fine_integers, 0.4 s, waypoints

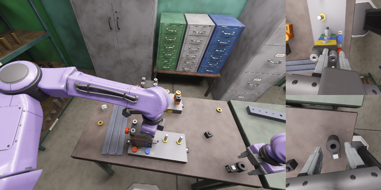R 288 -440 76, 0 0 -100, -98 -20 0, 54. L 343 -7 199, 0 0 -100, -96 26 0, 26. Base. Camera 129 6 669, 67 5 -74, 8 -100 0
28825,-44043,7599,24293,-19852,9,5420,34307,-734,19895,-19056,24965,2,2598,0,0,0

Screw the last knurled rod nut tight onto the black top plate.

28823,-44054,7590,24298,-19854,7,5420,34411,-706,19965,-28968,12095,14,2598,0,-1,1
